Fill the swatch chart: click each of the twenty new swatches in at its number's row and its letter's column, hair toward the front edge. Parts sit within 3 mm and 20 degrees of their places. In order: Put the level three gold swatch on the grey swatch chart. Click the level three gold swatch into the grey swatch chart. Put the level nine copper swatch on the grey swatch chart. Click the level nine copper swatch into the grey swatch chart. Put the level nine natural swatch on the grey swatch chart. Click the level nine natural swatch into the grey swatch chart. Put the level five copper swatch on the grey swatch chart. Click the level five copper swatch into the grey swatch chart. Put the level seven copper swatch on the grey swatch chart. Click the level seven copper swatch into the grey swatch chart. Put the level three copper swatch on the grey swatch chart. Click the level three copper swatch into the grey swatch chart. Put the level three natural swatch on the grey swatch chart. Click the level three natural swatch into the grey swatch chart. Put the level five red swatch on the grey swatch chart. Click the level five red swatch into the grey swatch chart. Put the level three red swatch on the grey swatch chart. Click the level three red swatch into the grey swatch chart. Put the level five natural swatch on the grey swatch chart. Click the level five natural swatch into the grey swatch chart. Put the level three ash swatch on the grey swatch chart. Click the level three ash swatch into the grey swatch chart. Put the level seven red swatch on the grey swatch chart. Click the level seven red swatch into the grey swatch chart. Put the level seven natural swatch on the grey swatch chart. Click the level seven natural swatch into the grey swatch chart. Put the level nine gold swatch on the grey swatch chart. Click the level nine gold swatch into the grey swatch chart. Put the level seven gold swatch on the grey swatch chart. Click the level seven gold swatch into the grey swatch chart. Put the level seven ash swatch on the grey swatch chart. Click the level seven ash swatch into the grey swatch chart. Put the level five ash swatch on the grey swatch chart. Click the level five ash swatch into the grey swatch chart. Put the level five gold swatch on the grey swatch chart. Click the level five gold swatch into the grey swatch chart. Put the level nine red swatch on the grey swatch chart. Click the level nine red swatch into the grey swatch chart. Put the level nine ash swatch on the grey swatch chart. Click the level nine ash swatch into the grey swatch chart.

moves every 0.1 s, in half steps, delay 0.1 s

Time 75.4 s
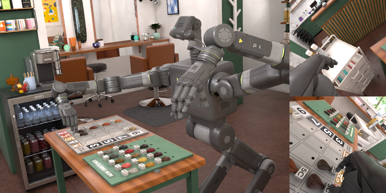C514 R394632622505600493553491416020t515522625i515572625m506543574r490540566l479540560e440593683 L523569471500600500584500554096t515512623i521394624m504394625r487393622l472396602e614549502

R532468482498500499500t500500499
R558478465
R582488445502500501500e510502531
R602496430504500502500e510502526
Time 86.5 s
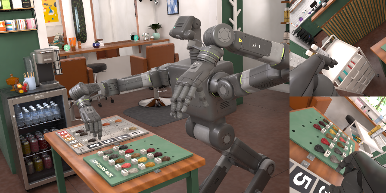C514 R436627578503600494553493415021t515522625i515571626m506544574r490540566l479539560e439595672 L523569471500600500584500554096t515512623i521394624m504394625r487393622l472396602e614548502

R614498442504500502500
R613498444504500502500e495492452
R615498445504500502500
R613496444503500503500
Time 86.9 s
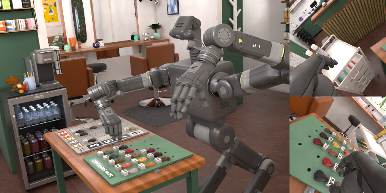C514 R459627566502600497553497415021t515522625i515571626m506544574r490540566l479539560e438594662 L523569471500600500584500554096t515512623i521394624m504394625r487393622l472396602e614548502

R607498448503500503500
R593500454
R573506465502500501500
R553510476
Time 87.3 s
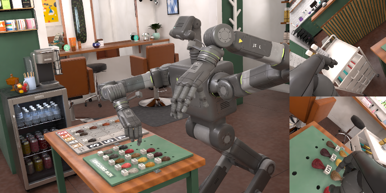C514 R478628556500600500553500415021t515522625i515571626m506544574r490540566l479539560e439593648 L523569471500600500584500554096t515512623i521394624m504394625r487393622l472396602e614548502

R530510487
R512506497
hold
hold
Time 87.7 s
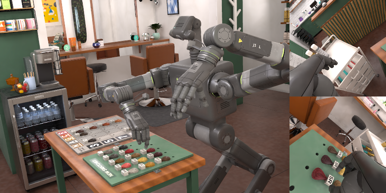C514 R482629554500600500553500415021t515522625i515571626m506544574r490540566l479539560e440594645 L523569471500600500584500554096t515512623i521394624m504394625r487393622l472396602e614548502

hold
R501498503
R501500503
R501514503
R500528504t500503500i500497500
R500532504t500506500i500494500e501510503
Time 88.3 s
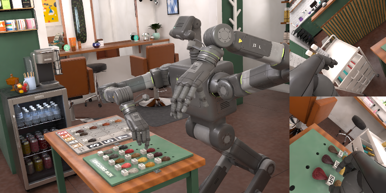C514 R482632554500600500553500415020t515522625i515571626m506544574r490540566l479539560e440595646 L523569471500600500584500554096t515512623i521394624m504394625r487393622l472396602e614548502

R501526503
R501516503t500505500i500494500
R501508503t500505500i500494500
Rt500505500i500494500
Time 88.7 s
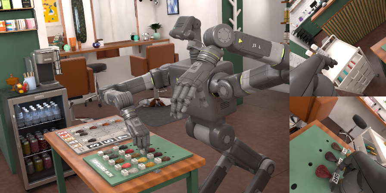C514 R482636554500600500553500415011t515528625i515565626m506544574r490540566l479539560e440597646 L523569471500600500584500554096t515512623i521394624m504394625r487393622l472396602e614548502

Rt500503499i500496499
R499498502t500509497i501490496m500500498r500500498l500501498
R499496502t501515495i502484494m500500497r500500497l501500497
R499490502t502518494i503483494
R501484503m500500497r500500497l501501497
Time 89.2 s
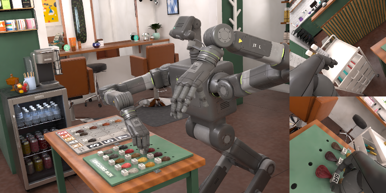C514 R482636554500600500553500415009t515529624i515563625m506544572r490540564l479539557e440596646 L523569471500600500584500554096t515512623i521394624m504394625r487393622l472396602e614548502

R501474503m500500497r500500497l501500497
R498464505m500500497
R480456524m500500497r500500497l500500498
R460458550
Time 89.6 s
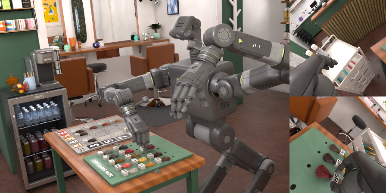C514 R481631555500600500553500415009t515529624i516563625m506544568r491540560l480539554e440593647 L523569471500600500584500554096t515512623i521394624m504394625r487393622l472396602e614548502

R432472581m500500497r500501497l500501498
R414486602
R406496611m500500497l500501498e500496621
R404498615m500500497r499501499e509494620
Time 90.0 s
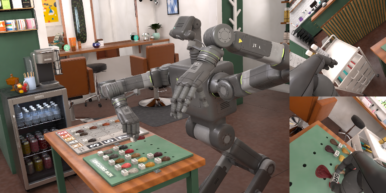C514 R467626571500600499553499415009t515529624i516563625m506544565r491541558l479540552e438593668 L523569471500600500584500554096t515512623i521394624m504394625r487393622l472396602e614548502

R406498611e517494613
R408500612e523494600
R405500613m500501500r500501499l500501499
R405500613
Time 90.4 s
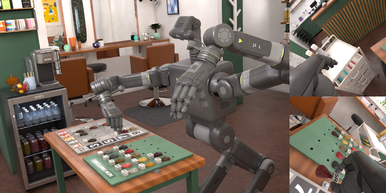C514 R448626593500600499553499415009t515529624i516563625m506544563r490541557l479541551e442591690 L523569471500600500584500554096t515512623i521394624m504394625r487393622l472396602e614549502

R405498613
R405498613
R403498612e524486548
R403500612e518484537
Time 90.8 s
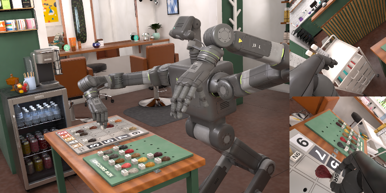C514 R429626616500600499553499415009t515530624i516563625m506545563r490542556l478542551e448590703 L523568471500600500584500554096t515512623i521394624m504394625r487393622l472396602e614548502

R406500611502500501500
R408500610
R416500598
R429506584
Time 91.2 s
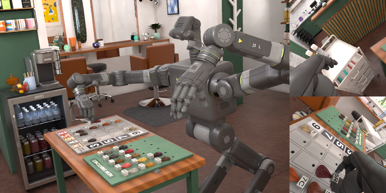C514 R410626638500600499553499415009t515530624i516563625m506545563r490542556l478542551e450588707 L523568471500600500584500554096t515512623i521394624m504394625r487393622l472396602e614549502

R450516557
R469522534
R486518516
hold
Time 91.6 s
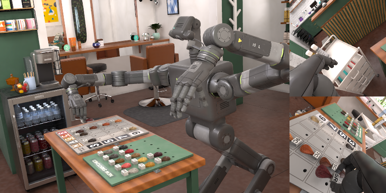C514 R400630649500600499553499415009t515530624i516563625m506545563r490542556l478542551e449589705 L523568471500600500584500554096t515512623i521394624m504394625r487393622l472396602e614549502

hold
hold
hold
hold
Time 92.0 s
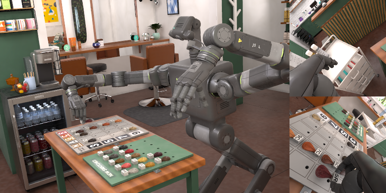C514 R400630649500600500553500415009t515530624i516563625m506545563r490542556l478542551e449589705 L523568471500600500584500554096t515512623i521394624m504394625r487393622l472396602e614549502

R501498498
hold
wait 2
R502504505
R503512508
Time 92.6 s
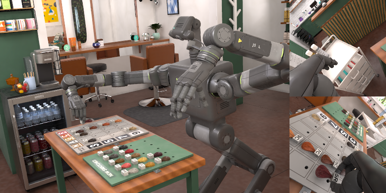C514 R400631649500600500553500415009t515530624i516563625m506545563r490542556l478542551e449590705 L523568471500600500584500554096t515512623i521394624m504394625r487393622l472396602e614549502

R501518507
R501516503
R502514501
R503510499
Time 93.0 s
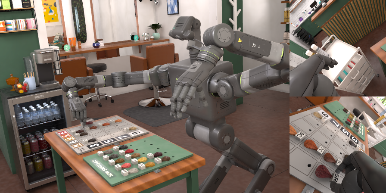C514 R400634650500600500553500415009t515530624i516563625m506545563r490542556l478542551e450591706 L523568471500600500584500554096t515512623i521394624m504394625r487393622l472396602e614549502

R500508500
R500508500t503517495r500501500
hold
hold
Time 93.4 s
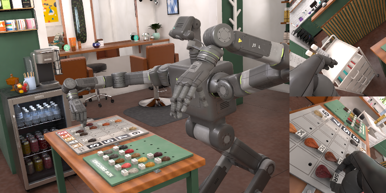C514 R400636650500600500553500415009t516529624i516563625m506545563r490543556l478542551e450591706 L523568471500600500584500554096t515512623i521394624m504394625r487393622l472396602e614549502

hold
R502500501t501513496i501488496
Rt500504499i500496499
Rt500499500i500501500
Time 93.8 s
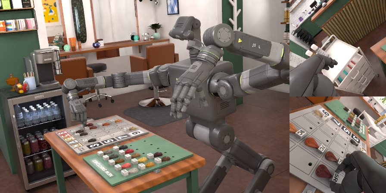C514 R400636650500600500553500415010t516529624i515563625m506545563r490543556l478542550e450591706 L523568471500600500584500554096t515512623i521394624m504394625r487393622l472396602e614549502

Rt500499500i501501500
R500498500t500498500i500502500
R500494500t500498500i500502500
R500486500496500498500t500494500i500506500m500499502r500499501l500499501
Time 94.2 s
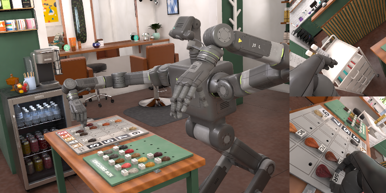C514 R400636650500600500553500415014t516527624i516566625m506545563r490543556l478542550e450591706 L523568471500600500584500554096t515512623i521394624m504394625r487393622l472396602e614549502

R501478498494500495500t500495500m500499505r500500503l501497503e499492497
R505476489490500493500t499497500m500498507r500499504l500499504e497490497
R512476479490500493500t499499500i499502500m500499507r500497504l500499503
R513486475492500494500m500500506r500498506l500500506
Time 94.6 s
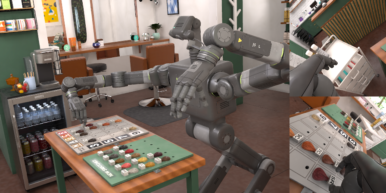C514 R401632648504600494553493415020t515522624i516571625m506543570r490541560l478540554e449590705 L523568471500600500584500554096t515512623i521394624m504394625r487393622l472396602e614548502

R511496476493500497500m500500502
R507510484m500500502r500500504
R506520492m500500502
R503528499
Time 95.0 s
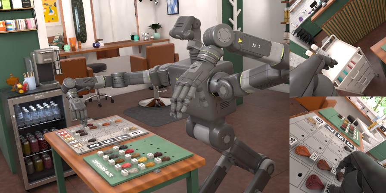C514 R403632644505599491553489416021t515522624i515572625m506543573r490540565l478540559e449591705 L523568471500600500584500554096t515512623i521394624m504394625r487393622l472396602e614548502

R502536501r500500501
R500538500
R500536500
R500536500t501501501
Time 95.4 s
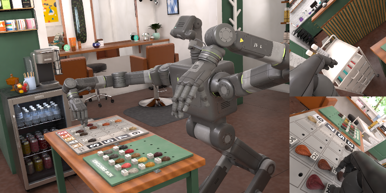C514 R403633644503600492553491415021t514522623i515572625m506543574r490540566l478540559e449591705 L524568471500600500584500554096t515512623i521394624m504394625r487393622l472396602e614548502

hold
Rt501501502
R500520500
R500496500
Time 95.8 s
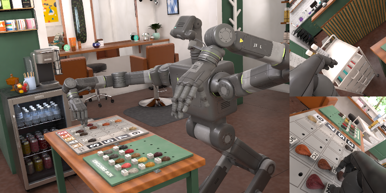C514 R403633644503600493553492415020t514522624i515572625m506543574r490540566l478540559e449591705 L523569471500600500584500554096t515512623i521394624m504394625r487393622l472396602e614548502

R503478497
R509466491
R524468476498500499500
R543480454t500499499
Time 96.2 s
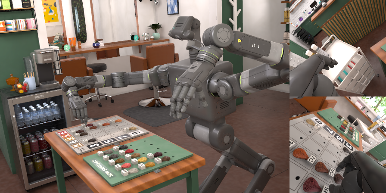C514 R404628642505600492553490416020t515523625i515572625m506543574r490540566l478540559e449590705 L523568471500600500584500554096t515512623i521394624m504394625r487393622l472396602e614548502

R563490430502500501500
R575494411e500498500
R584496402502500501500e493496490
R587498399502500501500
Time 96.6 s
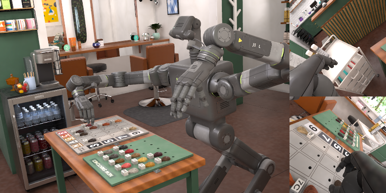C514 R418627625505600493553492416021t515522624i515572625m506543574r490540566l478540559e449590705 L523568471500600500584500554096t515512623i521394624m504394625r487393622l472396602e614548502

R590500398502500501500
R588498397501500503500
R588498397
R587498399502500501500e473506437
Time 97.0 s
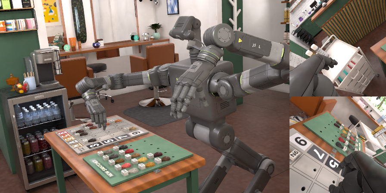C514 R436627604503600495553494415021t515522624i515572625m506543574r490540566l478540559e445592697 L523568471500600500584500554096t515512623i521394624m504394625r487393622l472396602e614548502

R587498399502500501500e473502429
R587498401e475504420
R587498401501500503500e477504410
R587500401e479500401
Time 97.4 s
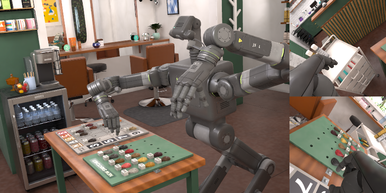C514 R454627584502600497553496415021t515522624i515572625m506543574r490540566l478540559e440593680 L523569471500600500584500554096t515512623i521394624m504394625r487393622l472396602e614548502

R587498399
R587498399502500501500
R587496399
R587498399502500501500
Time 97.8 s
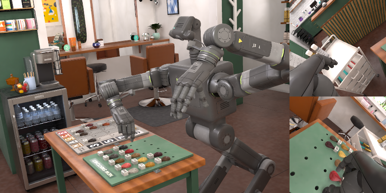C514 R471627563501600499553498415021t515522624i515572625m506543574r490540566l478540559e438592657 L523569471500600500584500554096t515512623i521394624m504394625r487393622l472396602e614549502

R583500408e517486385
R574500419501502503500e521486400
R557504438e522492422
R539510456
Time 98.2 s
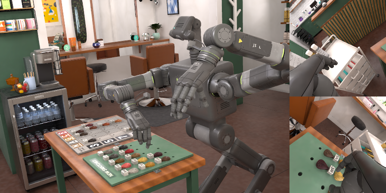C514 R486627546500600500553500415021t515522624i515572625m506543574r490540566l478540559e442590636 L523569471500600500584500554096t515512623i521394624m504394625r487393622l472396602e614548502

R521512477
R510506492
hold
hold
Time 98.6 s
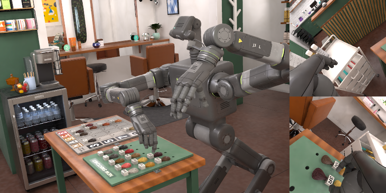C514 R489629543500600500553500415021t515522624i515572625m506543574r490540566l478540559e444591633 L523569471500600500584500554096t515512623i521394624m504394625r487393622l472396602e614548502

hold
hold
R498498504
R498498505
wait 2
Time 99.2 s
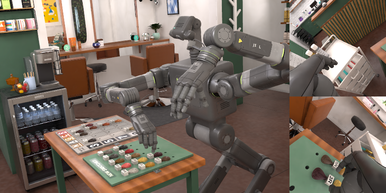C514 R489629543500600500553500415021t515522624i515572625m506543574r490540566l478540559e443591633 L523569471500600500584500554096t515512623i521394624m504394625r487393622l472396602e614548502

hold
R503514503
R503528503t500503500i500497500
R503534503t500505500i500495500
R501526503i500495500
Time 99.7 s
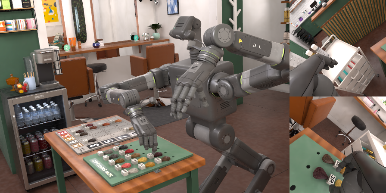C514 R489633543500600500553500415019t515523624i515571625m506543574r490540566l478540559e444594633 L523569471500600500584500554096t515512623i521394624m504394625r487393622l472396602e614548502

R501516503t500504500i500495500
R499508502t500504500i500495500
Ri500495500
Rt499504500i500494500
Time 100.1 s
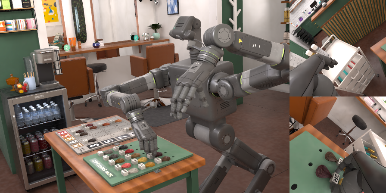C514 R489636543500600500553500415011t516528624i515565626m506543574r490540566l478540559e444595634 L523569471500600500584500554096t515512623i521394624m504394625r487393622l472396602e614548502

R501496503t500503499i501495499
R501494503t501510497i502490496m500500497r500500498l501500498
R501490503t502517495i503484494r500500497
R501484503m500500497l501500497
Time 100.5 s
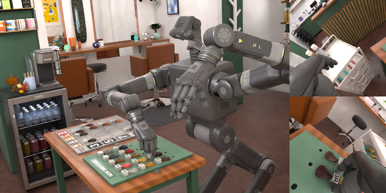C514 R489636543500600500553500415010t515528624i516563625m506544573r490540565l479540558e444595634 L523569471500600500584500554096t515512623i521394624m504394625r487393622l472396602e614548502

R501474503t502517495m500500497r500500497
R498466505m500500497r500500497l500500498
R480458520m500500497l500500498
R458458540i502484495m500500497r500500497l500500498
